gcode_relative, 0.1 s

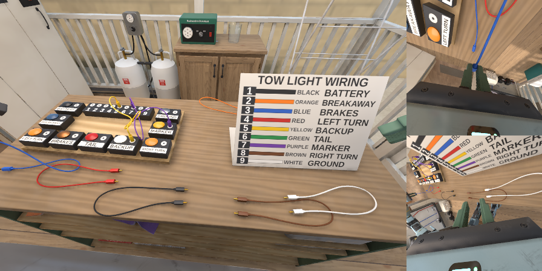R 424 -342 1119, 10 58 -81, 3 -82 -58, 26. L 409 641 1019, -2 39 -92, -99 -14 -4, 11. Base. Head 5 47. Camera 177 6 1346, 68 6 -73, 8 -100 0

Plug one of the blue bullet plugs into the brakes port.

T2 G91 G1 X15.9 Y-15.0 Z3.6 A-7.8 B-1.6 C0.2 S0.0
